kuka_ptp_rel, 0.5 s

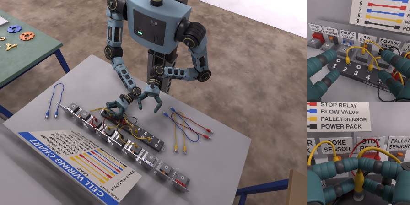R joints 25 1 -76 65 111 77 16, 533 8 79, 99 -17 1, -17 -99 2, 0, tips 19 -6 107, 19 5 106, -19 12 107, -19 -12 108. L joints -17 25 -35 138 129 74 -27, 428 204 183, 88 31 -35, 33 -94 0, 64, tips 19 40 123, 19 -40 123, -19 -40 124, -19 40 124. Torso joints 770. Base. Camera 807 419 930, -49 -24 -84, -52 85 6

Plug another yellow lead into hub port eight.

R: PTP_REL {A1 -0.20, A2 -1.16, A3 -0.16, A4 -3.38, A5 -0.71, A6 -0.50, A7 1.92}
L: PTP_REL {A1 0.23, A2 -0.11, A3 0.09, A4 -0.18, A5 0.25, A6 -0.01, A7 -0.15}
L: GRIP(63.7)
